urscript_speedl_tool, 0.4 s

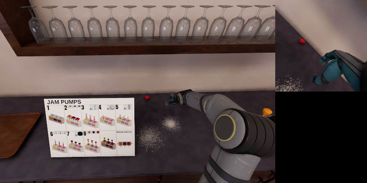R 210 550 566, 0 99 16, 1 -16 99, 48, tips 13 9 105, 18 69 105, 4 70 105. Base. Camera 662, 0 63 78, 100 0 0

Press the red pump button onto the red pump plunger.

speedl(in_tool([0.042, 0.047, 0.022, 0.00, 0.00, 0.00]), a=5)
rq_move(103)
set_thumb([0.000, 0.000, 0.000])
set_index([0.000, 0.000, 0.000])
set_middle([0.000, 0.000, 0.000])
set_base([0.000, 0.000, 0.000])
